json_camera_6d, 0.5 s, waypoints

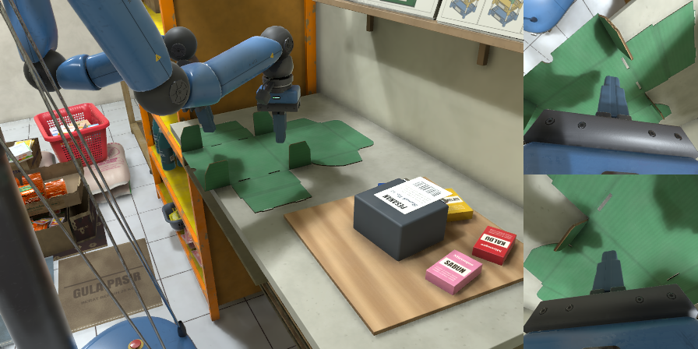R 46 -93 1129, 7 87 48, -97 -5 23, 0. L -134 -121 1176, 22 77 60, 34 -64 69, 0. Base. Camera 1401, -6 -87 -48
{"right": {"position": [0.046, -0.093, 1.129], "rotation": [-0.225, 0.484, -0.845, -0.972, -0.052, 0.229], "gripper": 0.000}, "left": {"position": [-0.134, -0.121, 1.176], "rotation": [-0.914, -0.053, 0.402, 0.341, -0.639, 0.690], "gripper": 0.000}, "base": [0.000, 0.000, 0.000]}

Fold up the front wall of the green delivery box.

{"right": {"position": [0.036, -0.081, 1.141], "rotation": [0.353, 0.432, -0.829, -0.933, 0.227, -0.279], "gripper": 0.065}, "left": {"position": [-0.167, -0.084, 1.151], "rotation": [-0.570, -0.321, 0.757, 0.731, -0.619, 0.287], "gripper": 0.040}, "base": [0.000, 0.000, 0.000]}
